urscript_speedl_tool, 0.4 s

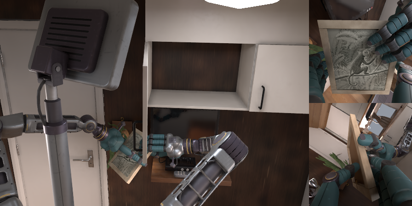R -49 790 1395, -96 19 20, -27 -84 -47, 0, tips 0 -17 231, 37 11 235, 0 11 234, -37 10 235. L -122 835 1418, 60 71 37, 56 -5 -83, 202, tips 0 135 221, 37 -131 225, 0 -131 225, -37 -131 225. Camera 2128, 1 34 94, 100 -1 0

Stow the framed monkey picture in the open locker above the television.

speedl(in_tool([0.001, -0.001, -0.001, 0.00, 0.00, 0.00]), a=5) # right
rq_move(255) # right
set_thumb([0.000, 0.000, 0.000]) # right
set_index([0.000, 0.000, 0.000]) # right
set_middle([0.000, 0.000, 0.000]) # right
set_ring([0.000, 0.000, 0.000]) # right
speedl(in_tool([0.000, 0.000, 0.000, 0.00, 0.00, 0.00]), a=5) # left
rq_move(0) # left
set_thumb([0.000, 0.015, -0.015]) # left
set_index([0.000, -0.013, -0.011]) # left
set_middle([0.000, -0.015, -0.012]) # left
set_ring([0.000, -0.015, -0.012]) # left
